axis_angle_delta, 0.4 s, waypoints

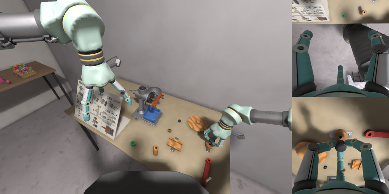R 444 -392 853, 2 2 -100, -52 86 1, 24, tips 0 -19 146, 18 10 146, -18 10 146. L 398 146 1200, 0 0 -100, 0 -100 0, 142, tips 0 82 147, 71 -41 147, -71 -41 147. Base. Camera 112 0 1468, 76 1 -65, 1 -100 0

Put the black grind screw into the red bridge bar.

right position: 4.4 6.2 4.3; rotation: 0.66 -0.51 0.55 26.5; gripper: 0.9; thumb: 0.0 2.0 -1.0; index: -2.7 -1.5 -1.8; middle: 2.5 -1.5 -1.6
left position: 0.0 0.0 0.0; rotation: -0.86 -0.49 -0.12 0.1
base: 0.0 0.0 0.0
